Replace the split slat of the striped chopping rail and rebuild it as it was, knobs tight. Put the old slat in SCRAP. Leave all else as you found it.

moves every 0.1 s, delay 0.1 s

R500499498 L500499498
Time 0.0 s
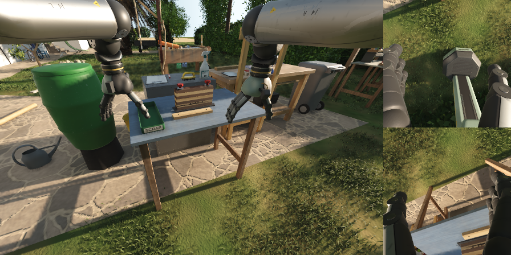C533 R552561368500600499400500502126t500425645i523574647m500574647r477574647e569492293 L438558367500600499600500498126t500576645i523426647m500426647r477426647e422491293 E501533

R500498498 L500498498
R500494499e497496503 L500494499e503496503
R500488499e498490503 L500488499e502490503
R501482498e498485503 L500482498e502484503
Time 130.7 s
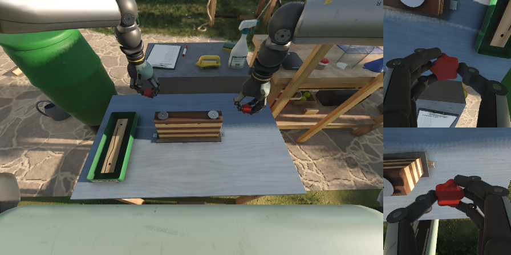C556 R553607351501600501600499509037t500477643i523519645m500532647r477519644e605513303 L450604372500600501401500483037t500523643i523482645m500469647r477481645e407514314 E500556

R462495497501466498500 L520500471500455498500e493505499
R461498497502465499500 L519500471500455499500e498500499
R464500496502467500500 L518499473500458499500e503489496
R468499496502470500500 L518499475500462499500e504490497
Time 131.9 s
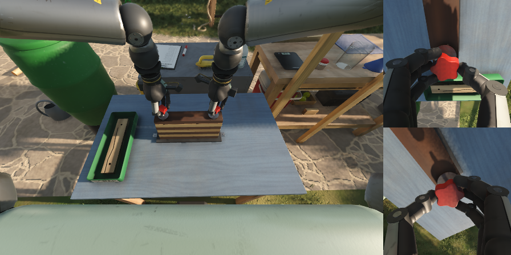C556 R522608350500600506545494589037t500476644i523518645m500531647r477518644e583507312 L467607349501600503488503401037t500524644i523483644m500470647r477482645e405513312 E500556

hold
hold
R500500499499508500500 L500500499500508499500
R500502500499516500500 L500501500499516498500
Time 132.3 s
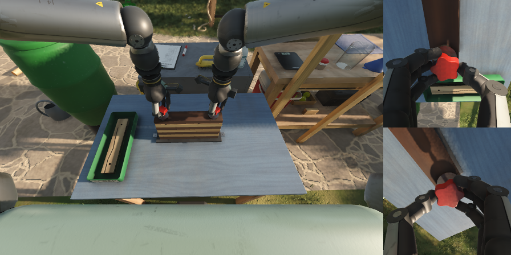C556 R522609350500600507545494589037t500476644i523518645m500531647r477518644e583508312 L467608349501600503487503401037t500524644i523483644m500470647r477482645e405513312 E500556

R499502500499524500500 L499502500499524499500
R498501500500530500500 L499502500500530500500e504496500
R499501499500537500500 L499501499500537500500
R499501498500544501500 L499501498500544500500
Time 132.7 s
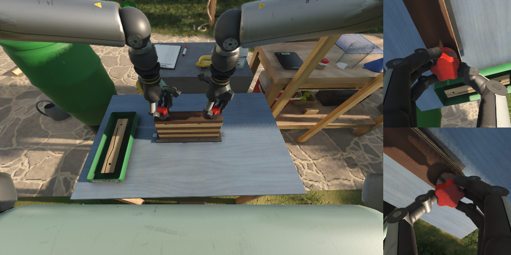C556 R522609350502600505573495568037t500476644i523518645m500531647r477518644e581510314 L467608349503600501455502411037t500524644i523483644m500470647r477482644e405513312 E500556

R500502499500548501500e493504504 L500501498500548500500e508493500
R500501499500552500500e491499502 L500501498500552500500
R500500499500552500500e492501503 L500500498501552500500
R500499499500553500500e493500502 L500500499501553500500
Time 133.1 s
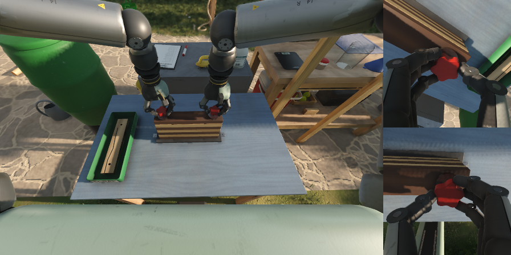C556 R522610350505600503600495504037t500476644i523518645m500531647r477518644e579511315 L466609349503600498407502463037t500524644i523483644m500470647r477482644e407509311 E500556

R500499500500553500500 L500500499500554501500
R500499499500553501500e496501501 L500500499500553501500
R501499499500553501500 L501500499500552501500e509498503
R501499499500553500500e499501501 L501499499500553500500
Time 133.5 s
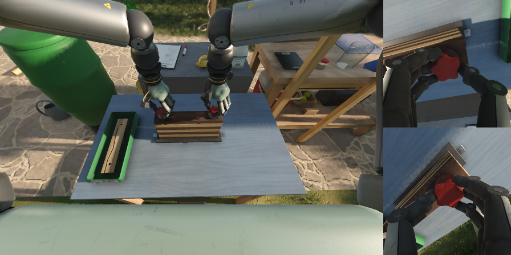C556 R522610351505600498572496431037t500476644i523518644m500531647r477518644e578512315 L466609349501600497409502541037t500524644i523483644m500470646r477483644e411505310 E500556

R501499499500552500500e500501500 L501500499500553500500i500507498r500510497e507502503
R501499499500553500500 L501500498500553501500
R502499498500553500500e505506501 L502499498500553501500e508498502
R502499498500554500500e505502500 L502500498500554500500e505501503
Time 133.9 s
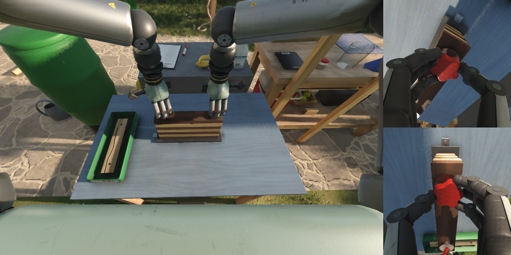C556 R522610352502600496500496400037t500476644i523518644m500530647r477517644e579513316 L466609350499600497466502594037t500525644i523484644m500470646r477483644e414504310 E500556

R502499498500553500500 L502500497500553500500
R502499497500552500500e507505500 L502500497501553500500e502502502
R502499497500553501500e506503499 L502500497501554500500
R501499497500553500500 L501499497500553500500e501502501
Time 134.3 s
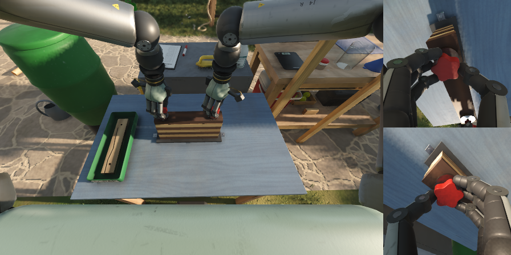C556 R523611351498600496428496431037t500476644i523518644m500530647r477517644e583515315 L467610350497600499545502589037t500525644i523484644m500470646r477483644e414503310 E500556

R501499496500554500500e507507500 L501499496500554501500e500503502
R501499496499550501500e504499498 L501499496500549500500
R501498497499532501500e501496498 L501498496500531500500
R501496497500510500500 L501496497501510500500
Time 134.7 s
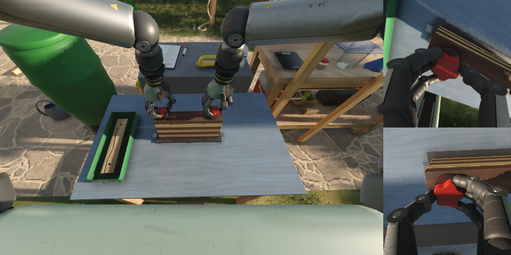C556 R523610351495600498400495503037t500476644i523518644m500530647r477517644e586515314 L467609350497600501595502531037t500525645i523484644m500470646r477483644e414503309 E500556

hold
hold
R500497497501500498500t500514496i500495499m500485496r500496499 L500497497499500498500t500485496i500504499m500514497r500505499
R500497498502500495500t500501500i500500501m500499500r500499500 L499498498498500497500t500501500i500501500m500501500r500501500
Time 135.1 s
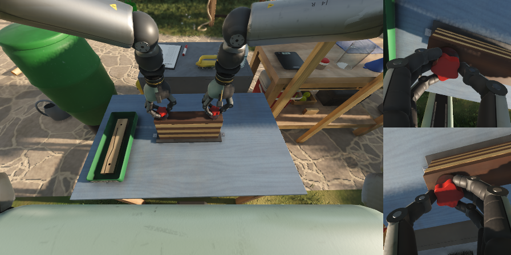C556 R523610350495600498401496512037t500476644i523518644m500530647r477518644e587515313 L467609349497600502597502522037t500525645i523483644m500470646r477483644e415502309 E500556

R499498498t500499500i500501500m500501500r500501500 L498498497i500499500m500499500r500499500
R498499498
R497500496t500500499i500501499m500501500r500501500 L498500495t500499499i500498500m500499500r500498500
R495500493500499500500t500500499i500502500m500501500r500502500 L496500492500499500500t500499499i500498500m500498500r500498500
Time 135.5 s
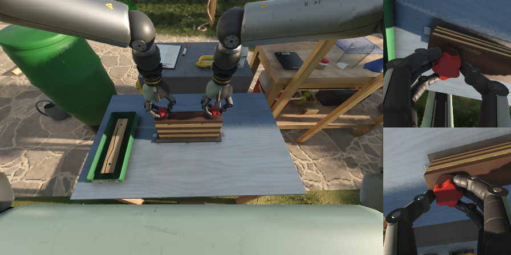C556 R523610351500600500401500512041t500473645i523519645m500532647r477519645e584514315 L467609350500600500598500522042t500528645i523483645m500469647r477482645e413503309 E500556

R490501488500496500500t500498499i500504500m500504500r500504500 L494501486500496500500t500502499i500495500m500496500r500496500
R485501484500492500500m500502500r500504500 L491501480500492500500i500496500m500497500r500496500
R478501482500488500500m500501500r500504500 L484501476500487500500t500500499i500497500m500499500
R472500484500484500500m500499500r500502500 L478500477500484500500m500501500
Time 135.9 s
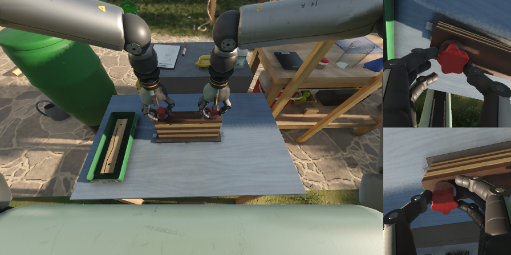C556 R519611347500600500400500507049t500468644i523522645m500534647r477522645e581514315 L464610345500600500596500527049t500533645i523478645m500466647r477479645e408503308 E500556

R470500497500483500500t500505499m500498500r500500499 L473500488500483500500t500496499m500502500e473512493
R474500511500483500500t500505499m500497500r500499500 L472500503500482500500t500495499i500501500m500503500e476516496
R488500521500483500500t500505499m500497500 L481501516499482500500m500503500
R504500525500482500500 L494500525500482500500t500497500
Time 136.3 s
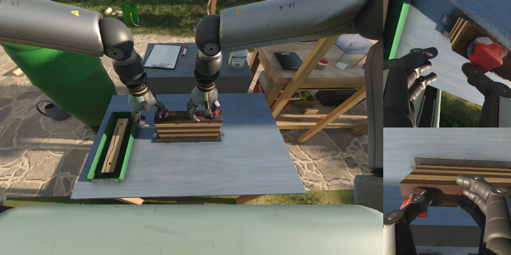C555 R508611346500600500401500483045t500470644i523523645m500533647r477523644e572513319 L455610340500600500588500548046t500531644i523477645m500468647r477477645e398507306 E500556

R518501520500482500500 L510500523500482501500
R527501510501483501500t500498501m500499500 L522499517500482501500t500501501
R531500498501483501500t500496502 L530499507500482500500t500504501
R532500487500483500500t500494502e522493491 L533499496500483500500t500506502
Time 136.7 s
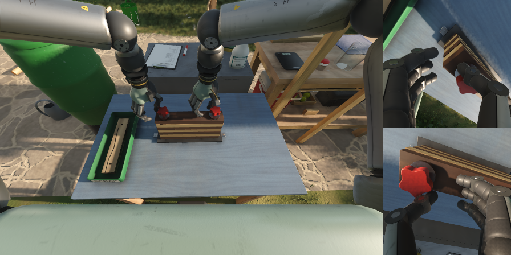C556 R513611353500600500409500458037t500476642i523523645m500531647r477523645e575512317 L457610349500600500572500570038t500525643i523478645m500470647r477477645e403509308 E500556

R529501473499483499500t500492502 L531499483500483500500t500506502
R521501460499484499500t500495501 L526499470500484501500t500503501
R504499461500484500500 L514497464500484500500
R489498469500483500500t500504500 L499499467500483500500e491500497
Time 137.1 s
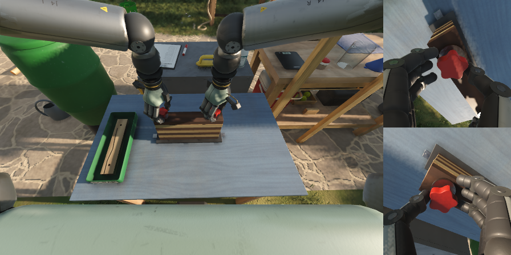C556 R522611345500600500422500437047t500466645i523523645m500531647r477523645e583509311 L468610344500600500552500586048t500535646i523478645m500470647r477477645e407510310 E500556

R477500483500483499500t500504499 L484501478500482500500t500496499
R473501497500483499500t500502500i500505501r500504501 L476502490500483500500t500496499
R479501511499483500500i500506501r500505501 L476501504500483500500t500497499i500499500
R488500521500484500500i500505501 L481501516499482500500
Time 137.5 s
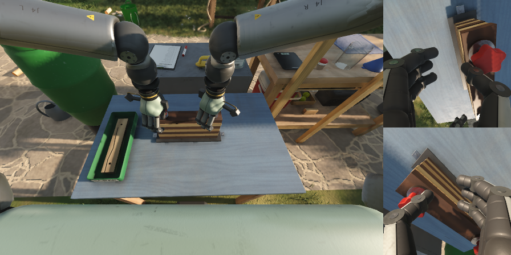C555 R515612338500600501441501419043t500470644i523524645m500531647r477524645e578508315 L464610336500600501529499596043t500530645i523478645m500470647r477477645e401511310 E500556

R502500526500483500500t500497501e489498501 L492500523499482500500t500502500e502500501
R514501524500483500500t500495501e499497498 L504500526500483500500t500504501e513497506
R526500517500484500500t500494501 L517499523501483500500t500505501
R532499509500484500500 L527498517500483500500t500505501
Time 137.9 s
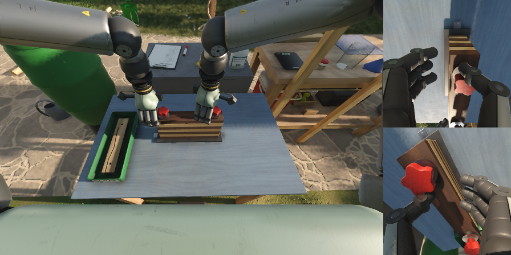C556 R514612347500600500464500407040t500473644i523528646m500531647r477528646e575507315 L460611343500600500503500600040t500527644i523477645m500470647r477477645e402511309 E500556

R536500496500484500500t500495500 L533498506500484500500
R533500484500484500500 L535499494500484500500t500502500
R524499474500484500500t500502499 L530498482501483500500t500499500
R512499469500483500500t500504499 L520499474501483500500t500496500
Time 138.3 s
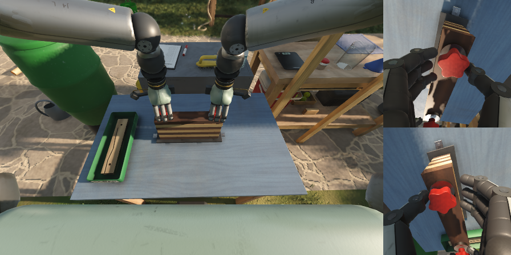C556 R526612347500600500488500401050t500463645i523528646m500531647r477528646e583505310 L471611347500600500478500598048t500536645i523477645m500470647r477477645e411512313 E500556

R496499472500483500500t500506499e501493495 L504499472500483499500t500494499
R482499480500483500500t500507499 L488499475499483499500t500493499
R473499493500482500500t500506500 L476500486500482500500t500494499e481501493
R473499508500483499500 L472501500500482500500e482501493
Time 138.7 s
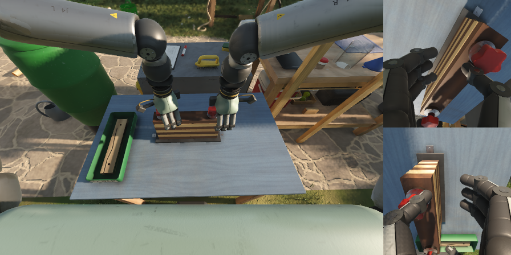C556 R526612337500600500513500401044t500469644i523528646m500531647r477528646e584502308 L474610337500600500455500589043t500531644i523477645m500470647r477477645e407514314 E500556

R482500521500483499500 L476501514499482500500
R494501528500483500500t500496501 L485501524499483500500t500503501
R508501529500483501500t500495501 L497501528500483500500t500505501
R519500525500484500500t500494501e505505501 L509500528501483500500t500505501
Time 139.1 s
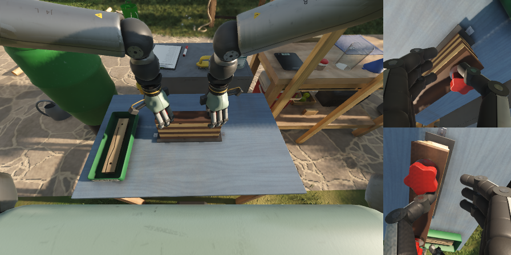C555 R519612342501600500535500406039t500474644i523528646m500531647r477528646e577502312 L467611341500600500435500576038t500526644i523477645m500470647r477477645e404515313 E500556

R530499517501484500500t500495501e518511501 L521499523501484500500t500505501
R535500506500484500500t500498500e528513499 L529498515500484500500e530499511
R534500494500484500500t500501500e528507494 L533498504500484500500e529498509
R528500483500484500500t500503500e527506492 L532499493501483500500e523500507
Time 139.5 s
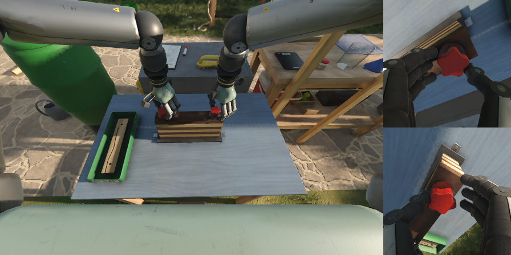C556 R528612351500600500560500420048t500465645i523528646m500531647r477528646e584505310 L472611351500600500416500555047t500535645i523477645m500470647r477477645e413516316 E500556

R514499474500483499500t500505499e521507494 L521498480501483500500t500495499e512498503
R499499471500482499500t500507499 L507499472500483500500t500494499e501494498
R482499477500482500500 L488500472499482500500t500496499e488496495
R472499489500482499500t500501500 L475500482500482499500
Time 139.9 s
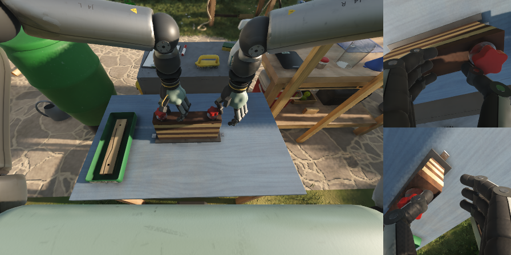C556 R534612342499600500578500437043t500470644i523528646m500531647r477528646e590506306 L480611346499600500406499533043t500530644i523477645m500470647r477477645e416513316 E500556

R471500505500482499500 L470501497500483499500
R477501518500483500500t500497501 L473502510500483499500t500503501
R488501527500483500500t500495501 L480501521500483500500t500504501
R499500531500484500500 L488500527500483500500t500505501
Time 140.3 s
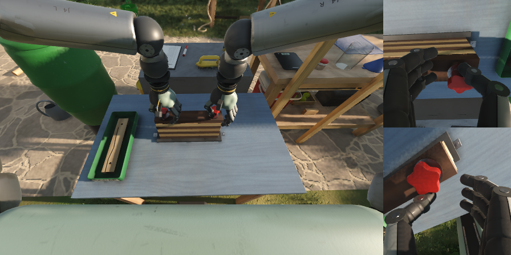C555 R525612344500600500592500460039t500474644i523528646m500531647r477528646e584506312 L471611344500600500400500507039t500527644i523477645m500470647r477477645e409515315 E500556

R512500531501484500500t500496501 L500500530500483500500t500503501
R521500525501484500500e502505502 L510500529500483500500t500501500
R529499515501484500500e514507499 L521499521500484500500e528500510
R532500503500484500500t500503500e519504496 L528498511501484500500e532494507
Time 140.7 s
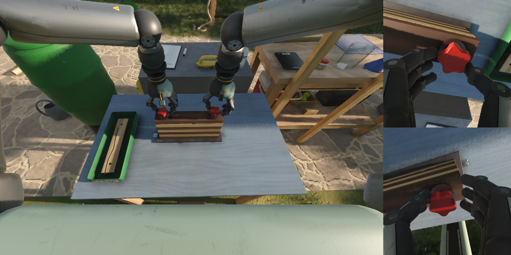C556 R526612354500600500598500481047t500466645i523528646m500531647r477528646e581507312 L469611354500600500401500484046t500533645i523477645m500470647r477476645e412517317 E500556

R527499488500483500500t500504499e522504494 L528498496501484500500t500496500e524495505
R516499476500483500500t500505499e521505494 L521498482500483500500
R499500470500482500500t500503499e510503497 L508499471500483500500t500497500
R485499473501482499500 L492500470501482500500t500501500
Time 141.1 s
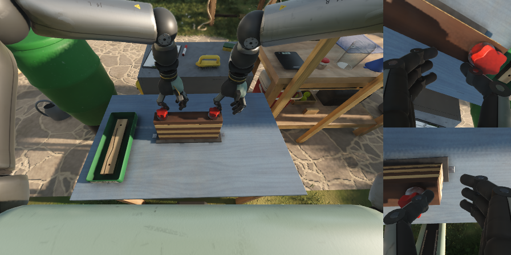C556 R536612353499600500600501508041t500472644i523528646m500531647r477528646e589508308 L479611356500600500409500458041t500529644i523477645m500470647r477477645e420515317 E500556

R473499486500482499500t500496501 L478500478500483499500t500503500e480499494
R469500500500482499500t500495501 L470502490499483499500t500505501e480494491
R472501513500483499500t500494501 L468502503500483500500t500506501e482497492
R477501523500484500500t500494501 L470501514500483500500t500506501e484503495
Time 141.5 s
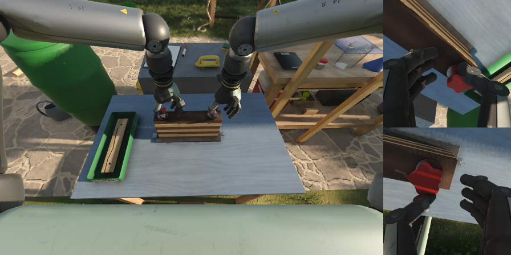C555 R529612348500600500594500534040t500473644i523528646m500531647r477528646e585507312 L473611349500600500423500437040t500527644i523477645m500470647r477477645e412514317 E500556

R488500531500484500500t500497501 L478501524500483500500e492505499
R496499530501484500500t500497500i500503500m500501499r500503500 L485499525500483500500t500501500i500498500m500499500r500498500e500504502
R493498514501484500500t500496500i500505501m500503500r500505501 L488497509500484500500t500503500i500491501m500496500r500492501
R489497494500485500500r500505501 L490497489500485500500i500490502r500491502
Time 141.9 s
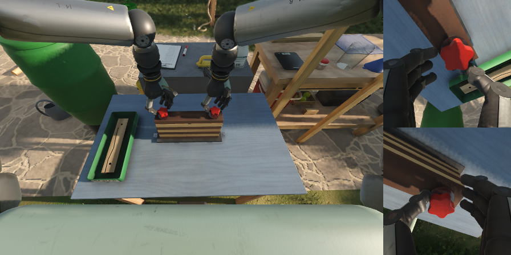C556 R523612358500600500582500557048t500465645i523529646m500531647r477528646e576507314 L464611357500600500442500418047t500535645i523477645m500470647r477476645e409515314 E500556

R497496479501490500500t500499500 L503497478501491500500t500502500
R509496474t500501500i500502500r500502500 L517497478501497500500t500500499i500496501m500499500r500496501
R512498483m500501500 L517498487t500499500i500498500
Lr500498500
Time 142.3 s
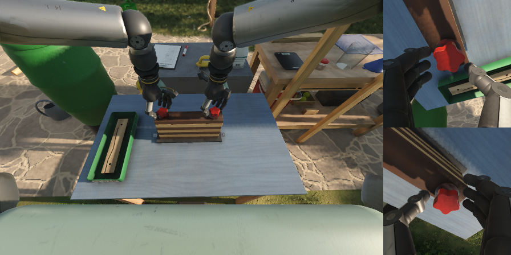C556 R521612354501600500573499569053t500463645i523533647m500533647r477533647e577505312 L464611352501600500454501411052t500536645i523468647m500466647r477468647e406516313 E500556

Li500499500
hold
R499499498
hold
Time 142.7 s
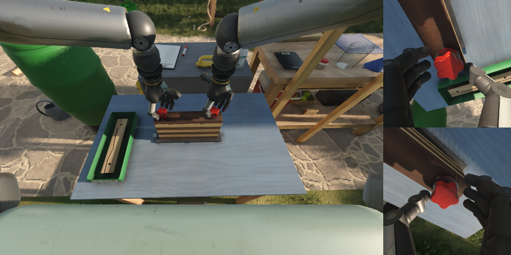C556 R522612352500600500573500568052t500464645i523534647m500534647r477534646e578505312 L466611350500600500454500411051t500535645i523467647m500466647r477466647e406516314 E500556

L501498497
hold
L501499499
hold
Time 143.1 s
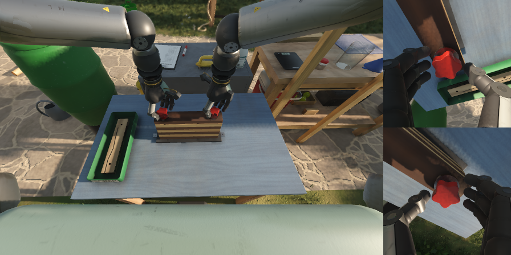C556 R523612351500600500573499568052t500464645i523534647m500534647r477534646e578505312 L466611350500600500454500411051t500535645i523466647m500466647r477466647e406516314 E500556

hold
L500499498
R500499498500508500500 L500499498500506500500
R501499499500521500500 L501499498500516500500
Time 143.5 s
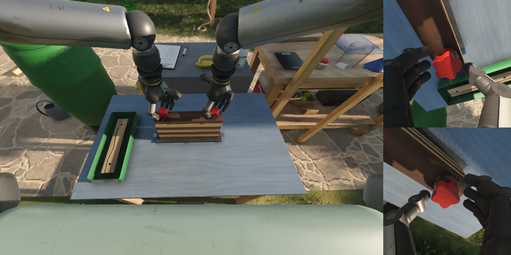C556 R523612351500600500573500568052t500464645i523534647m500534647r477534646e578505312 L466611350500600500454500411051t500535645i523466647m500466647r477466647e406516314 E500556

R501500499500531501500 L502499498500523500500e506494500
R501500498500534501500 L502499499500525501500
R501499498500526500500t500504500i500496500m500496500r500497500 L501499499500520501500t500496500i500503500m500504500r500504500
R499499498500512500500t500507500i500493500m500493500r500493500 Lt500493500i500507500m500507500r500507500
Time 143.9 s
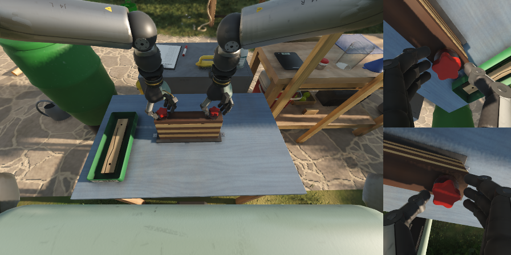C556 R523612351500600500596500529052t500464645i523534647m500534647r477534646e580508313 L467611350500600500427500432051t500535645i523467647m500466647r477466647e408514314 E500556

Rt500510500i500490500m500490500r500490500 L499499498t500490500i500510500m500510500r500510500
R497499499t500511500i500489500m500490500r500489500 L498499497i500507500m500507500r500507500
R497499499t500507498i500497499m500496499r500498499 L498499497500500500500t500493498i500502499m500504499r500502499
R497499498500500500500t500517494i500494498m500489497r500495498 L497499497t500483494i500506498m500511497r500506498
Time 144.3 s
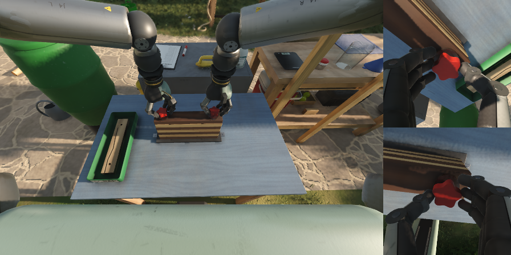C556 R522612351500600500597500524040t500471646i523525647m500529647r477525647e580508313 L467610349500600500424500435040t500528645i523475647m500470647r477475647e408513313 E500556

R497500498500506500500t500527488i500490496m500481494r500490496 L497500497500506500500t500473488i500511496m500519494r500512496
R498499499500517500500t500527487i500489496m500479493r500489496 L498499498500517500500t500474488i500512496m500522493r500512496
R500498500500530500500t500529487i500487496m500471491r500488497 L499499499500530500500t500475489i500511497m500527492r500512496
R500498500500542501500t500527488m500470491 L500499500500540500500t500481494i500505500m500525494r500509498e506492498
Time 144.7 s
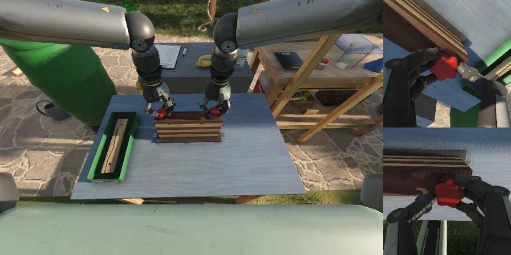C556 R521612351501600500599499512037t500477644i523519645m500532647r477519644e579509314 L466611349500600500417500445037t500523643i523482644m500468647r477479645e407513313 E500556

R500498500500548501500e504509503 L500498500500546500500t500482494i500503500
R501498500500550501500 L500498500500548501500m500524494
R501499500500550500500r500491497 L500499500501547501500m500523494
R501498500500551500500 L501499500501548500500r500507498
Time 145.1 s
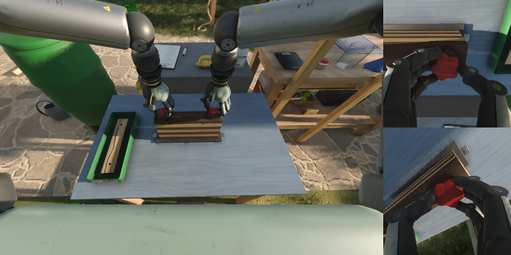C556 R522612351500600500579500439037t500476644i523518645m500531647r477518645e581513315 L466610349500600500401500516037t500524644i523483645m500469647r477480645e409509312 E500556

R501498500501551501500e501502500 L501499500500548500500t500480492e508491498
R501499500501551501500e500498499 L501499499500548500500
R501498499500550500500 L502499499500547500500t500478492i500504499m500523494r500508498e507496500
R502498499500550500500e499499500 L502499499500548500500e503502502
